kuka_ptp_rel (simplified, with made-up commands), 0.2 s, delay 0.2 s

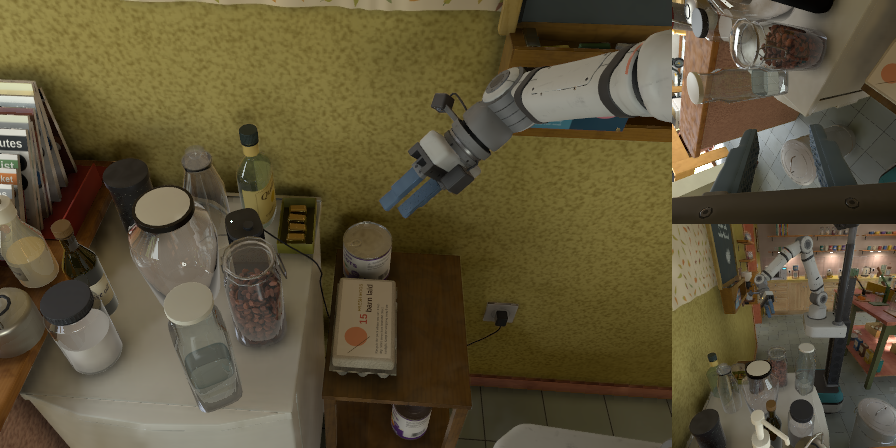R joints -31 19 110 54 61 -39, 402 387 1169, -31 64 -70, 48 -53 -70, 42. Torso joints 592. Camera -228 373 1803, 67 12 -73, 16 -99 -1

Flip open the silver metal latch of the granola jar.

PTP_REL {A1 -3.48, A2 2.71, A3 -2.39, A4 -2.66, A5 -3.67, A6 -9.56}
